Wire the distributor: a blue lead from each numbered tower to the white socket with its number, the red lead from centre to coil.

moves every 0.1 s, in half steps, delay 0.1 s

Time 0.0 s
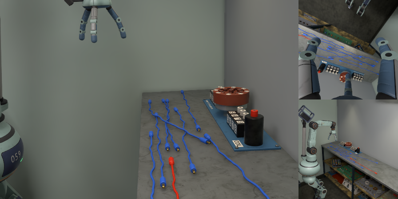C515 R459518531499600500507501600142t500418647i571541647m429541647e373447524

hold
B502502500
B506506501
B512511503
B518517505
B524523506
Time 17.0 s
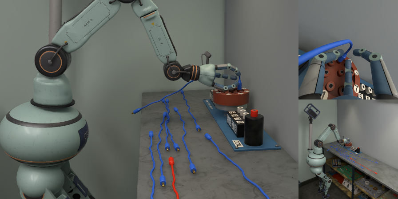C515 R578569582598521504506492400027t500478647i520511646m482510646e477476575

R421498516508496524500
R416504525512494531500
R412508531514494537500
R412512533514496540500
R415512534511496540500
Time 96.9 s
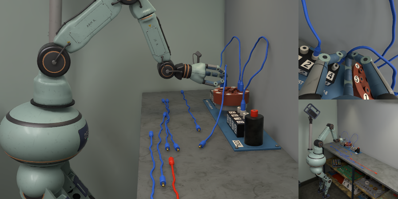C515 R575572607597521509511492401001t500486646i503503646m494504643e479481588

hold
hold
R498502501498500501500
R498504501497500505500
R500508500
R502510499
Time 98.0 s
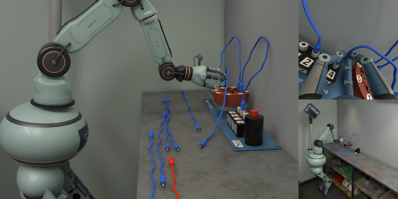C515 R576576607597523509512491401001t500486646i503503646m494504643e480483589

R498512501t500518490i478486482m517490488
R500510500t500522487i474484477m520488484
R500506500t500525484i470482472m524486480
Rt500528482i467480467m527484476
Rt500531478i465478461m530482471
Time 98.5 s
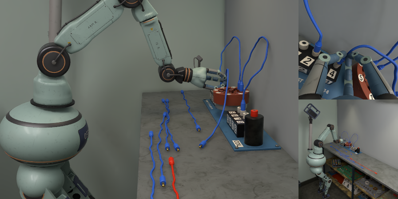C515 R576577607597523509512491401001t500487646i503503646m494504643e481484589

R500508500t500533475i462477456m532481466
R500520500
R500536500m532481467
R499546498
R499548498
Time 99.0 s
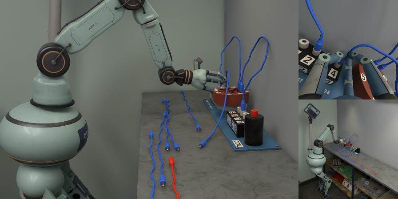C515 R576579608597520509511491401000t500487646i504503646m496505643e483487590

R499548498t500533476
R499542498
R499524498
R498506497
R498504497
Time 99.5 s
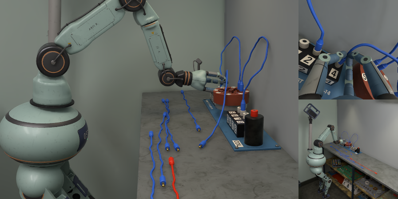C515 R576579608597521509512491401000t500487646i504503646m496505643e482486589

R499506498
R499506498
hold
Ri462477457m530480468
R499504498t500525484i471483471m523485479
R499500498t500507495i493495491m504496496
Rt500494500i511506499m489505503
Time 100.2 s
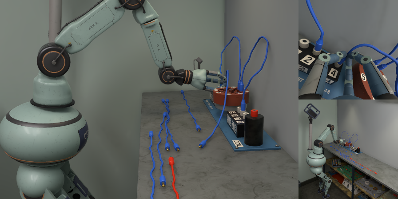C515 R576579608597523509512491401001t500487646i504503646m495504643e482485589

Rt500492501i515507501m487506504
R490498497t500492502i516507502
R479492496t500496501i512505502m494503502
R463488491497500502500t500499500i503501500
R451482483494500505500t500501500i499499500
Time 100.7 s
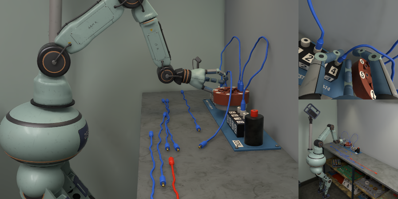C515 R573578607597524509512490401027t500478647i520512647m483510647e480482589

R440478463487498513500i497499500
R437478442480496523500i498499500
R441478424473496531500
R444480412469494535500
R449484405467494536500
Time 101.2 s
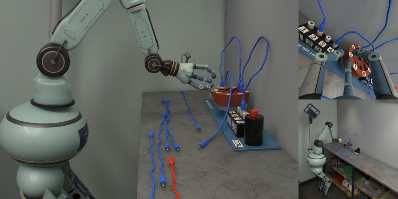C515 R556573593590543506518476404025t500479647i518510647m482510647e464464578

R456488405467492536500
R463490404468492537500
R466492405470490536500
R471496404471490538500
R478500403474488538500
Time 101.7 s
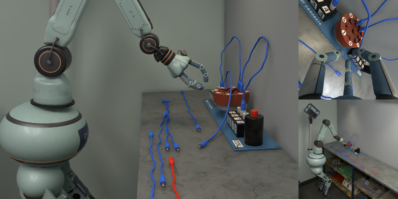C515 R544571567571570497537459416025t500479647i518510646m482510647e449455569

R484502408477488538500
R488504410478488537500
R491508408482486539500
R496512401485484542500
R502514405488482543500
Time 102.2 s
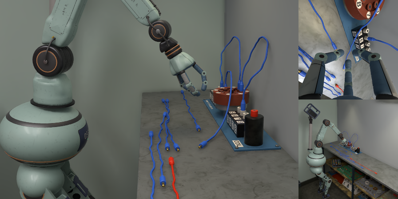C515 R539572543543590490561463430025t500479647i518510646m482510647e452457563

R507518405489480544500
R513522406490478543500
R517526408492478542500
R517532418496482536500
R515538432499484531500
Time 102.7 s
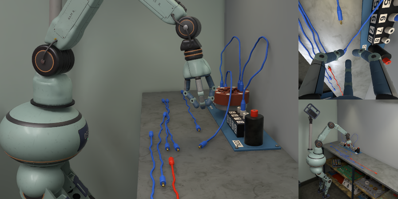C515 R540578517507599488584488447025t500479647i518510646m482510647e469471551

R511540453499488521500
R506538472499494511500
R501530489499498506500
R500520497
R501510502
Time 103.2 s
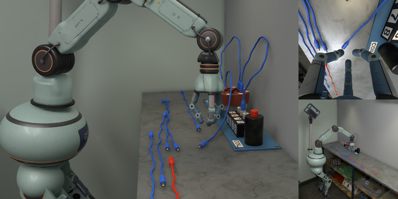C515 R542588508493599488588501453025t500479647i518510646m482510647e477481545

R500504500
hold
R500500500
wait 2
R500508503500502500500
R501520504500504500500
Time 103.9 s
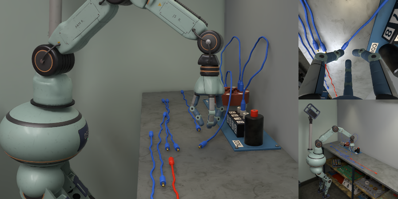C515 R542589508493599488588500453025t500479647i518510646m482510647e478482545

R501536507500508500500
R502546509500512500500
R501550507500510500500
R498546504500506500500
R498536501499504498500
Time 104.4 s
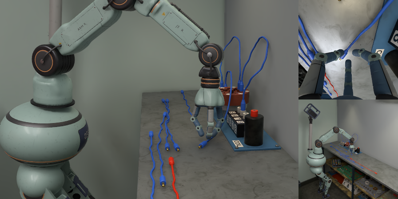C515 R542601510492599489584501446025t500479647i518510646m482510647e482487545

R499524498
R499516498
R500510500
hold
hold
Rt500505500i498499501m504497500
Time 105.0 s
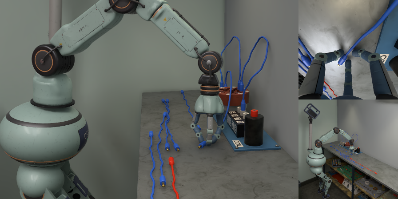C515 R542604510493599488584499445024t500480647i517510645m482510647e483489544

hold
Rt500505500i498498501m505497500
Ri498498501m503499500
Rt500500499i497498501m500500499
Rt500499500i497498501
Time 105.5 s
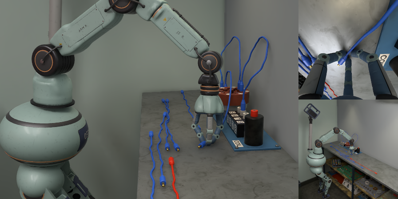C515 R542604510493599488584500445016t500484647i512507646m486509647e483489544

Ri497498501
R499504498i497498501
Ri497498500
Ri496498500
Ri496498500
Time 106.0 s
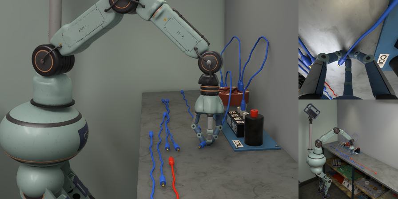C515 R542604510493599488584500445013t500483647i507505646m485509646e483489544

Ri496498500
Ri496497500
Ri496497500
Ri496497500
Rt500507497i492495495m508495497
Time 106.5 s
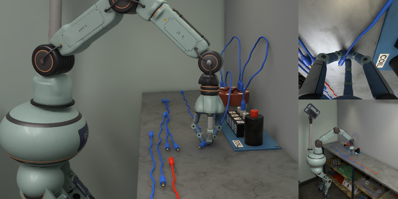C515 R542604510493599488584499445010t500483647i504502647m485509646e483489544

Rt500521489i476486480m524486484
Rt500533478i465480461m535479468
Rt500534475i462478455m533480467
Rm530482470
Rt500533476m529483471
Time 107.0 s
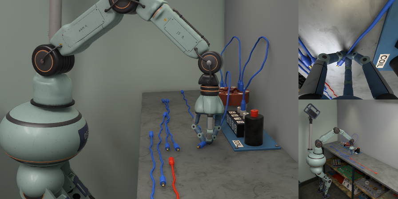C515 R542604510493599488584500445000t500486646i503502646m494503641e483489544

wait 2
R499498498
R500488500
R500472503t500531478i464479459m527484474
R502456509500502497500t500526484i469481469m522487482
R506444521499508488500t500521488i474485477m516490488
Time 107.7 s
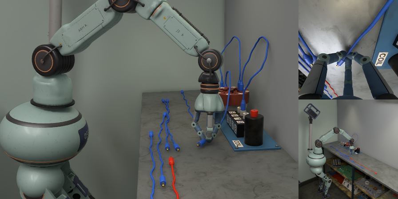C515 R542600510493599488584499445000t500486646i503502646m494503641e481485545

R511440537498514481500t500516492i480488484m511493493
R517434558499522470500
R522432574502528460500
R524436580506530455500i479487483m512493492
R524442580508528455500
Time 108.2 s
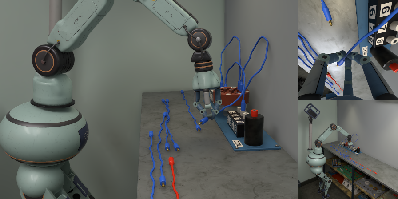C515 R547583524517598487569478431001t500486646i503502647m494504642e468469556

R525448577511524456500
R523452576513522455500t500517491
R523456578517522454500
R524458580521518453500
R525464574521516456500t500520489i475485479m516490489
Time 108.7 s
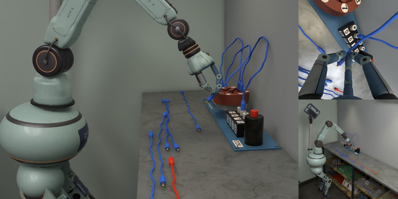C515 R556569546554583489538464415001t500486646i503502647m494504642e456459565

R524468573522514457500t500523486i472483474m520488484
R525472577525510458500t500527483i468481468m523486480
R526474579527508456500t500523486i472483474m520488485
R524478573526506459500t500526484i468481469m523487481
R523480568525504460500t500529480i466479463m526485476
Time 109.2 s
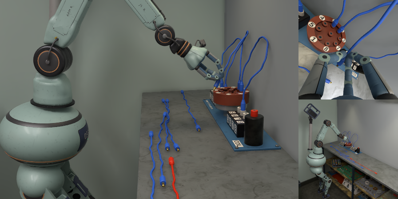C515 R563560565582557496514474404001t500486646i503503647m494504642e456459570

R522486564524502463500t500532477i463478458m529483472
R522490561523502464500t500533476i462477455m530482470
R526496559521500466500
R529502551519500470500
R533512535514500479500
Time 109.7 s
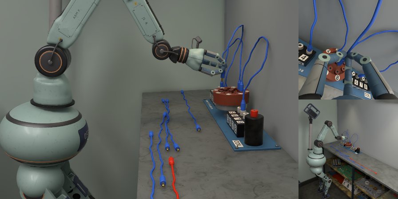C515 R571557583596527504506491401000t500486646i503502646m495503642e467466575

R534520521509498485500t500531478i463478459m528484473
R531524511t500526483i468481468m523487480
R524524504t500521488i474484477m517490487
R513516500t500516491i479487483m511493492
R504512499
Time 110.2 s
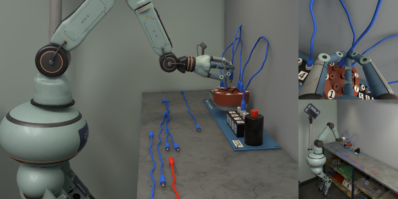C515 R579562587598518505506497400001t500486646i503503647m494504642e475475577

Rm512493492
hold
hold
hold
hold
R496506501499500496500
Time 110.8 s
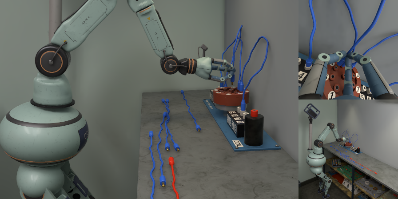C515 R579563587598518506506497400001t500486646i503503647m494504642e476475577

R493510501498500494500
R496512501
R502512499
R506512498
R506512498
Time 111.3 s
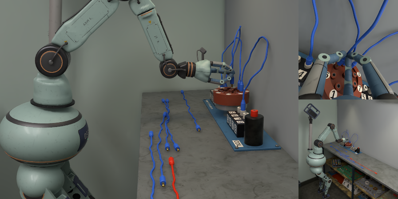C515 R578566587599515505506496400001t500486646i503503647m494504642e478478578

R504512499
R501512502
R498512501
R498512501t500518490i477486481m514491490
R500510500t500522487i473484476m518489486
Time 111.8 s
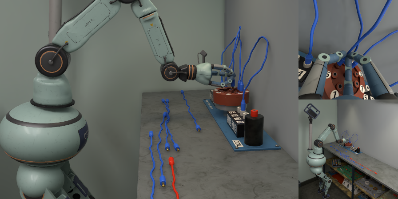C515 R579568587599515505506496400001t500486646i503503647m494504642e480480578

Rt500525485i470482471m522487483
Rt500528482i467480466m525485478
Rt500531479i464478460m528484474
R500506500t500533476i462477455m530482470
R500520500
R499534498
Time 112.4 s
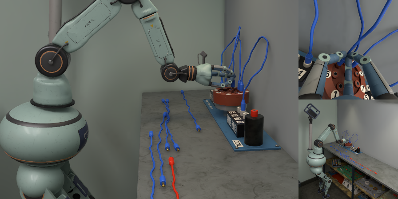C515 R579569587599514505506496400000t500486646i503503647m495504642e481481578

R497546500
R500548500
R499548498
R499544498
R499526498
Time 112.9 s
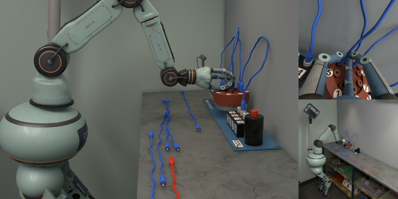C515 R579571587599512506506496400000t500486646i503503647m496505642e483484578

R499508498
R499504498
hold
hold
hold
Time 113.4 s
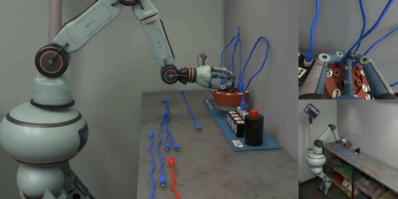C515 R579570587599514505506496400000t500486646i503503647m495504642e482482578

R500504500i462477456
R500502500t500525484i471483471m522487481
R500502500t500508495i494496491m504497497
R497502500t500495500i512506499m489505504
R490500497t500493501i516508500m487506505
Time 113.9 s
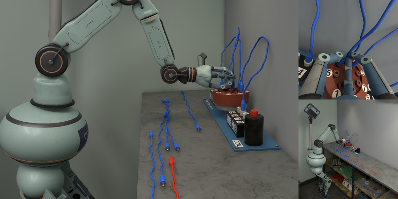C515 R579570587599515505506496400004t500485645i505505645m493505643e481481578

R479498496t500492501i517507501
R466492496497500500500t500496501i509504502
R454490493494500505500i502501501m498501500
R453492489489498511500
R460496481481496518500t500501500
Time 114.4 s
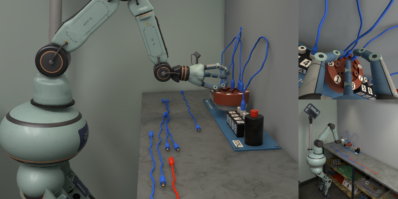C515 R569569585598519505507491401026t500479647i519511647m482510647e476475577

R469502473470494523500
R475506468464492528500
R479508466462488532500
R479508466461486535500
R480508468463484534500
